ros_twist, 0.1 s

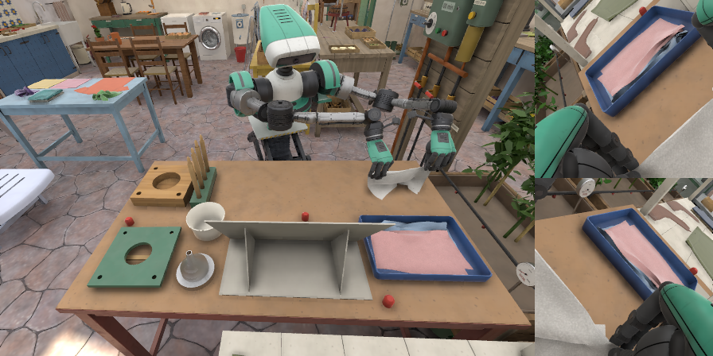R 587 188 82, 2 0 -100, 100 -7 2, 0, tips 15 36 125, 20 50 125, 4 51 127, -13 47 122, -28 49 109. L 639 359 108, 2 0 -100, -88 48 -2, 0, tips 17 -35 124, 21 -48 125, 5 -47 126, -12 -47 122, -28 -49 110. Base. Camera 1170 -431 696, -74 22 -63, 32 95 -3

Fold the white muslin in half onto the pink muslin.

right_twist: {linear: {x: -0.019, y: -0.028, z: 0.100}, angular: {x: 0.00, y: -0.01, z: -0.08}}
right_gripper: {position: 0.000}
right_thumb: {thumb_x: 0.000, thumb_y: 0.000, thumb_z: 0.000}
right_index: {index_x: 0.000, index_y: 0.000, index_z: 0.000}
right_middle: {middle_x: 0.000, middle_y: 0.000, middle_z: 0.000}
right_ring: {ring_x: 0.000, ring_y: 0.000, ring_z: 0.000}
right_little: {little_x: 0.000, little_y: 0.000, little_z: 0.000}
left_twist: {linear: {x: -0.005, y: -0.007, z: 0.056}, angular: {x: 0.00, y: 0.00, z: 0.00}}
left_gripper: {position: 0.000}
left_thumb: {thumb_x: 0.000, thumb_y: 0.000, thumb_z: 0.000}
left_index: {index_x: 0.000, index_y: 0.000, index_z: 0.000}
left_middle: {middle_x: 0.000, middle_y: 0.000, middle_z: 0.000}
left_ring: {ring_x: 0.000, ring_y: 0.000, ring_z: 0.000}
left_little: {little_x: 0.000, little_y: 0.000, little_z: 0.000}
cmd_vel: {linear: {x: 0.000, y: 0.000}, angular: {z: 0.00}}
